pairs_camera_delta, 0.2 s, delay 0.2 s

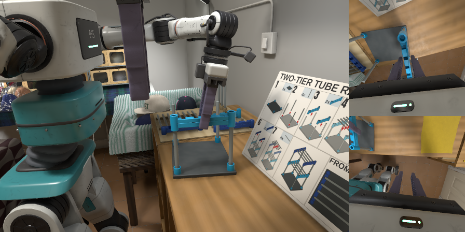R -48 -40 343, 6 95 32, 6 31 -95, 30. L 80 17 675, -15 94 31, 3 32 -95, 30. Base. Camera 406, -6 -95 -32

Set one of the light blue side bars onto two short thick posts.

R: position x=+0 y=+0 z=+0 | L: position x=+0 y=+0 z=+0 rotation rx=+0.0 ry=+0.0 rz=-0.2 grip=-30
